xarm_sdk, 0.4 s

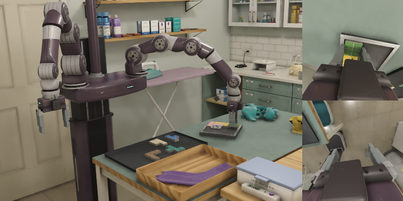R 323 -433 196, 0 0 -100, 0 -100 0, 94. L 498 468 37, 0 0 -100, 45 -90 0, 50. Base. Camera 1657 -1014 656, -75 61 -25, 64 77 -4
right.set_servo_cartesian([322.6, -432.9, 196.3, -180.0, 0.1, 0.0])
right.set_gripper_position(850)
left.set_servo_cartesian([497.6, 467.9, 37.2, -179.9, -0.2, 26.5])
left.set_gripper_position(456)
base.move(0.0, 0.0, 0.0)

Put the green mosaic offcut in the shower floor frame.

right.set_servo_cartesian([322.4, -433.0, 196.3, -180.0, 0.1, 0.0])
left.set_servo_cartesian([498.0, 468.6, 32.2, -179.9, -0.3, 26.5])
left.set_gripper_position(364)
